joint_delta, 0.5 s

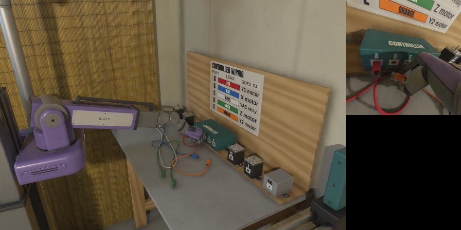R joints -13 72 87 -24 -29 63, 731 141 17, 24 30 -92, 89 -46 8, 8, tips 15 28 122, 15 66 123, 6 36 87, -8 31 78, -18 32 70. Torso joints 709. Base. Camera 222 -1018 716, 28 88 -39, 95 -32 -4

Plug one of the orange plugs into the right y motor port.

R500499500500501500493t501507500i501499499m500500499r500501500l500500501 B500500500
